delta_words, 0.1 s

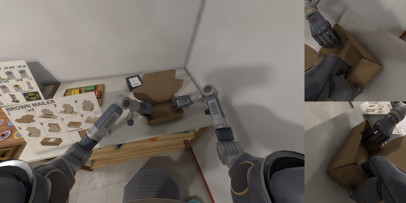R 182 589 428, -14 93 34, -97 -6 -23, 12, tips 16 35 122, 20 62 124, 4 63 124, -12 63 122, -27 63 109. L -37 594 370, -2 97 24, -99 1 -13, 3, tips 16 -34 124, 22 -53 126, 4 -52 125, -12 -49 120, -27 -50 108. Base. Camera 622, 0 77 64, 100 0 0

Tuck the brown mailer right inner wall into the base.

R left 3 up 5 away 6 tipaway 6 ccw 2 tipleft 5 open 3t500499500i501503501m500502501r500499500l500501500 L right 0 tipaway 0 close 3t499459478i496528484m500504498r501506497l501500500 B500500500
